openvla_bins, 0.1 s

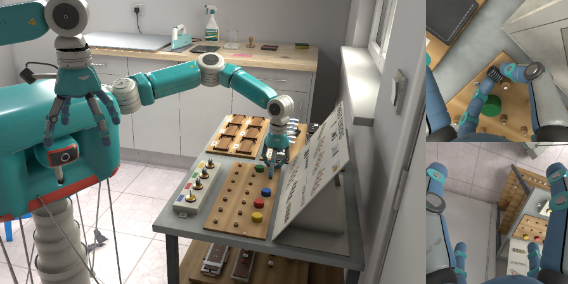R -249 -24 737, -2 91 42, 67 -31 68, 126, tips 0 -73 123, 72 0 123, 0 72 123, -72 0 123. L 213 80 1325, -3 91 42, 96 14 -24, 14, tips 0 13 123, 96 0 108, 0 -14 123, -96 0 109. Base. Camera 1450, 2 -91 -42

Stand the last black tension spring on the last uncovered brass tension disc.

128 128 128 128 128 128 255 128 128 128 128 128 128 128 128 128 128 128 128 128 126 128 128 128 128 18 128 128 128 128 128 128 128 128 128 128 128 127 128 128 128
